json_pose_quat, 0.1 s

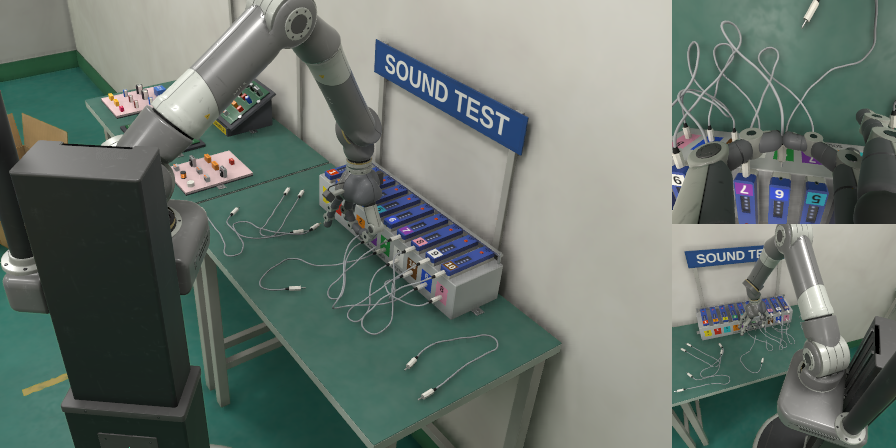R 434 -389 917, -7 -6 -100, 77 63 -9, 0, tips 0 -14 158, 30 101 173, 0 8 160, -30 100 174. Base. Camera -973 -443 1912, 82 7 -57, 9 -100 1
{"arm": {"position": [0.434, -0.389, 0.917], "rotation": [0.019, -0.431, -0.901, 0.040], "gripper": 0.000, "thumb": [0.000, -0.014, 0.158], "index": [0.030, 0.101, 0.173], "middle": [0.000, 0.008, 0.160], "ring": [-0.030, 0.100, 0.174]}, "base": [0.000, 0.000, 0.000]}

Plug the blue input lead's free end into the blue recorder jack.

{"arm": {"position": [0.446, -0.402, 0.910], "rotation": [0.013, -0.430, -0.902, 0.041], "thumb": [0.000, -0.011, 0.156], "middle": [0.000, 0.003, 0.157]}}
